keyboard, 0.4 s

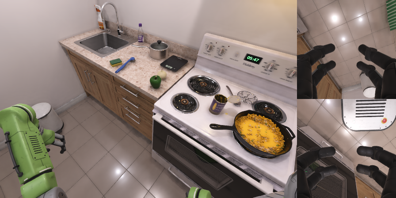R 173 833 79, 0 100 0, -99 0 -11, 34, tips 19 -25 130, 18 25 131, -18 25 131, -18 -25 130. L -431 624 276, 0 100 0, -90 0 -43, 42, tips 18 29 146, 18 -29 146, -18 -29 146, -18 29 146. Base. Head -6 46. Camera 1600, 0 72 70, 100 0 0

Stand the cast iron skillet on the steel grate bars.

R> d1 L> d1 r1 s1 x1 B -17 -85 -5.5
